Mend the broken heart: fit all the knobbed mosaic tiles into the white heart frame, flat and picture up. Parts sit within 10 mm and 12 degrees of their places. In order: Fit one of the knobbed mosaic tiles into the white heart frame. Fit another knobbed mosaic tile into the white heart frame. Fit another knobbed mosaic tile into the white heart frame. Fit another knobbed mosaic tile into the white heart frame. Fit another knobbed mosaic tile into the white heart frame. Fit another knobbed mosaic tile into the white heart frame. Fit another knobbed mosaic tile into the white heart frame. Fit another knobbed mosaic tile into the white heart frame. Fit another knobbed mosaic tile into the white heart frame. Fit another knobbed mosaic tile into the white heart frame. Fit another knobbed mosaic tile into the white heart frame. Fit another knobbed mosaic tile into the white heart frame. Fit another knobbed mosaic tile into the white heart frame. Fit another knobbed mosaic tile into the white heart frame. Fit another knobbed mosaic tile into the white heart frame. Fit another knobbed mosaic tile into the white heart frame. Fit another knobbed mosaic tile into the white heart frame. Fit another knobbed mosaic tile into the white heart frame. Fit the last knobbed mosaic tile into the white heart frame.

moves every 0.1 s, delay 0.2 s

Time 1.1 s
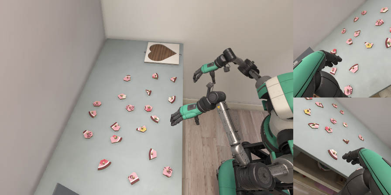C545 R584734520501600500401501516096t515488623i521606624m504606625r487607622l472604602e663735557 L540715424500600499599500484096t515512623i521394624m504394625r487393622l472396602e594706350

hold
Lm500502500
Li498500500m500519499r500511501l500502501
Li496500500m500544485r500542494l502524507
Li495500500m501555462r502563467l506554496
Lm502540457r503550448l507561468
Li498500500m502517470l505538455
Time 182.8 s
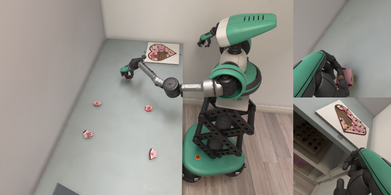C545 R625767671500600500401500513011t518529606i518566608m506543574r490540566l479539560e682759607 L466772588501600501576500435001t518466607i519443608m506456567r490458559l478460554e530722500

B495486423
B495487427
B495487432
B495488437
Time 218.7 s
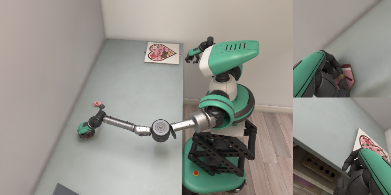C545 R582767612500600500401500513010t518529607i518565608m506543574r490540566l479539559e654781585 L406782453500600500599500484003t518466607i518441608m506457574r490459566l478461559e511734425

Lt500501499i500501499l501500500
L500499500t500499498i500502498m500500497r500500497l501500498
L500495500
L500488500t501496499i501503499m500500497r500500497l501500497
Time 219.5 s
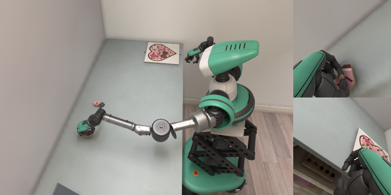C545 R581767612500600500401500513010t518529607i518565608m506543574r490540566l479539559e654781585 L407775454499600500598500480001t518466606i519443608m507457569r490460562l479461556e511732423

L526492500500534500500e509501476
L532496500500542500500e509502479
L535498500500545500500e506504486
L535499501501546499500e503502496
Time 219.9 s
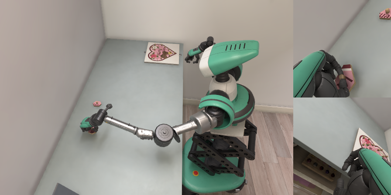C545 R581767612500600500401500513010t518529607i518565608m506543574r490540566l479539559e654781585 L417771454499600499578500438002t518466606i518443608m507456567r490459560l479460554e515732414

L535500501501546499500
L534500501500546499500
L535501501500546499500
L536500502500545499500
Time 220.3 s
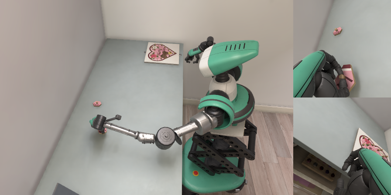C545 R582767612500600500401500513010t518529607i518565608m506543574r490540566l479539559e654781586 L432771454499600499521500402002t518466606i518443608m507456567r490459560l479460554e515733414

L535500501500545499500
L535501501499545499500
L532501501499541499500
L527501501499536499500
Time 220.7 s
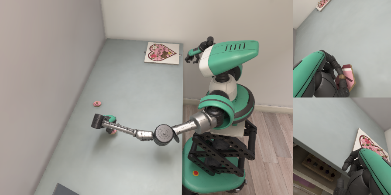C545 R581767612500600500401500513010t518529607i518565608m506543574r490540566l479539559e654781586 L447771454499600500455499411002t518466606i518443608m507456567r490459560l479460554e513733418

L521502501499527498500e499498503
L515503500499519498500e500496500
L509503500500511499500e500497499
L505502500500506500500e500498499
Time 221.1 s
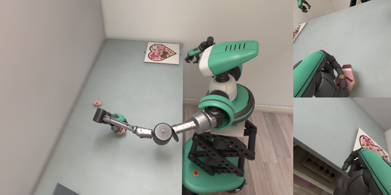C545 R582767612500600500401500513010t518529607i518565608m506543574r490540566l479539559e654781586 L457772455500600499422499437002t518466606i518443608m507456567r490459560l479460554e513733419

L502501500
L500500500500500499500
L500500500
hold
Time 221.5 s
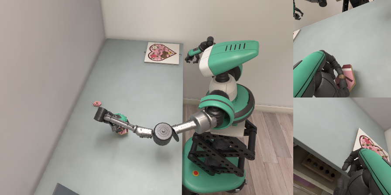C545 R582767612500600500401500513010t518529607i518565608m506543574r490540566l479539559e654781586 L458772454500600499419500441002t518466606i518443608m507456567r490459560l479460554e513732419

hold
B499497493
B497492480
B495486465
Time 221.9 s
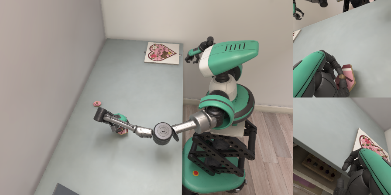C545 R582767612500600501401500513010t518529607i518565608m506543574r490540566l479539559e655781586 L458773456501600500419500442002t518466606i518443608m507456567r490459560l479460554e513732420

B493480452
B491476442
B489473435
B488472430
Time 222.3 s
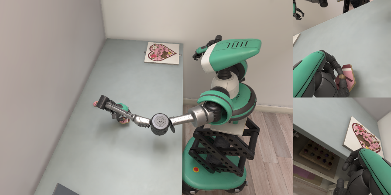C545 R606767623500600500404500527010t518529607i518565608m506543574r490540566l479539559e674781586 L461773485501600499412500453002t518466606i518443608m507456567r490459560l479460554e510732442

B488472428
B489472429
B490473434
B491476441
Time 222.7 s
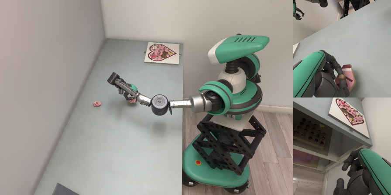C545 R646767633500600500412500547010t518529607i518565608m506543574r490540566l479539559e704781582 L474772529500600499404500474002t518466606i518443608m507456567r490459560l479460554e513732476

B492481451
B494486464
L498501498501500500500 B497491478
L498501499 B499496490
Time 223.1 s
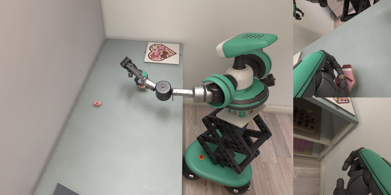C545 R673767634500600500419500559010t518529607i518565608m506543574r490540566l479539559e721781576 L488772556500600499401500487002t518466606i518443608m507456567r490459560l479460554e518732496

B503499490
B507500479
B511498464
B515497451
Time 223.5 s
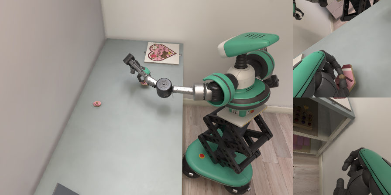C545 R680767634500600501423500563010t518529607i518565608m506543574r490540566l479539559e728781573 L492772566500600500400500493002t518466606i518443608m507456567r490459560l479460554e519732506

B519496441
B521495434
B522495430
B522495428
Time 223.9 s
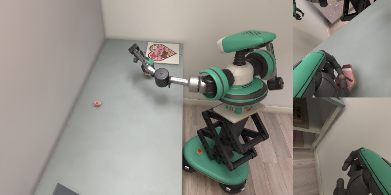C545 R696767634500600500433500574010t518529607i518565608m506543574r490540566l479539559e733781568 L500772595500600500400500508002t518466606i518443608m507456567r490459560l479460554e518732527

B521495430
B520496436
B517496444
B514497454
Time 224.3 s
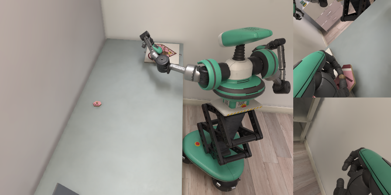C545 R721767630500600500452500588010t518529607i518565608m506543574r490540566l479539559e742781555 L521772638500600499405500531002t518466606i518443608m507456567r490459560l479460554e524732572

B510498467
B506499482
hold
hold
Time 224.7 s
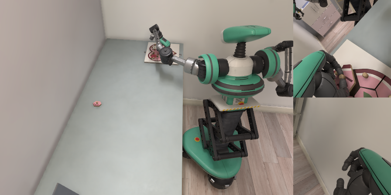C545 R732767626500600500462500592010t518529607i518565608m506543574r490540566l479539559e745781549 L534772655500600499409500541002t518466606i518443608m507456567r490459560l479460554e530732589

hold
hold
hold
L498506501499499499500
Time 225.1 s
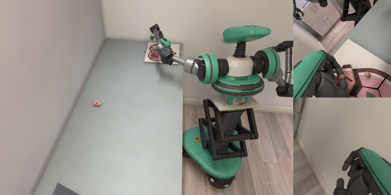C545 R731767626500600500462500592010t518529607i518565608m506543574r490540566l479539559e745781549 L533772654500600500409500541002t518466606i518443608m507456567r490459560l479460554e530732589

L495512501498497498500
L496512500
L499509500
hold
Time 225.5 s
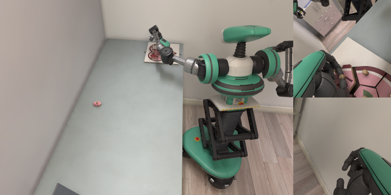C545 R732767626500600500462500592010t518529607i518565608m506543574r490540566l479539559e745781549 L532776655502600498408502538002t518466606i518443608m507456567r490459560l479460554e531734590

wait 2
L500500500
hold
L500500500501500500500
L500501499501500499500
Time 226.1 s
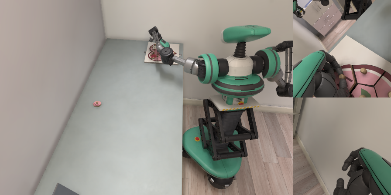C545 R732767626500600500462500592010t518529607i518565608m506543574r490540566l479539559e745781550 L532777655502600498408502538002t518466606i518443608m507456567r490459560l479460554e531734590

L500502499
L499504500
L500505500
L500505499
